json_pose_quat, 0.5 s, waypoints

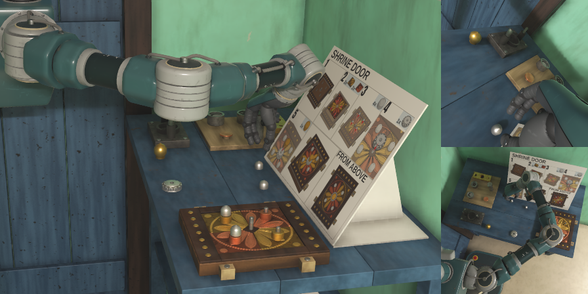R 542 -157 65, 0 0 -100, -33 94 0, 28, tips 15 25 125, 24 68 125, 6 68 125, -10 40 66, -21 39 59. Base. Camera 45 -1595 653, 25 89 -37, 97 -26 3
{"arm": {"position": [0.542, -0.157, 0.065], "rotation": [0.001, 0.167, -0.986, 0.001], "gripper": 0.028, "thumb": [0.015, 0.025, 0.125], "index": [0.024, 0.068, 0.125], "middle": [0.006, 0.068, 0.125], "ring": [-0.010, 0.040, 0.066], "little": [-0.021, 0.039, 0.059]}, "base": [0.000, 0.000, 0.000]}

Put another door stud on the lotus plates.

{"arm": {"position": [0.543, -0.155, 0.012], "thumb": [0.015, 0.024, 0.125], "ring": [-0.010, 0.040, 0.065]}, "base": [0.000, 0.000, 0.001]}
